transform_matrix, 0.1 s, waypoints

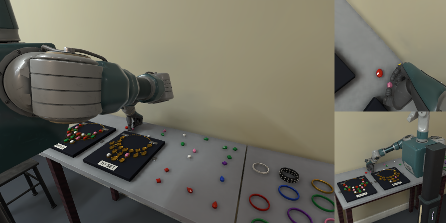R 586 161 1, -14 -3 -99, 97 22 -14, 11, tips 18 28 106, 18 64 107, 6 43 74, -10 40 66, -22 39 59. Base. Camera -107 -435 491, 82 43 -39, 45 -89 -3
matrix: -0.218 0.966 -0.138 0.586 0.976 0.216 -0.028 0.161 0.003 -0.140 -0.990 0.001; gripper: 0.011; thumb: 0.018 0.028 0.106; index: 0.018 0.064 0.107; middle: 0.006 0.043 0.074; ring: -0.010 0.040 0.066; little: -0.022 0.039 0.059
base: 0.000 0.000 0.000

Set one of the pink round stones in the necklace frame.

matrix: -0.222 0.966 -0.136 0.586 0.975 0.220 -0.029 0.160 0.001 -0.139 -0.990 0.001; gripper: 0.006; thumb: 0.018 0.031 0.107; index: 0.018 0.059 0.108; little: -0.021 0.039 0.059
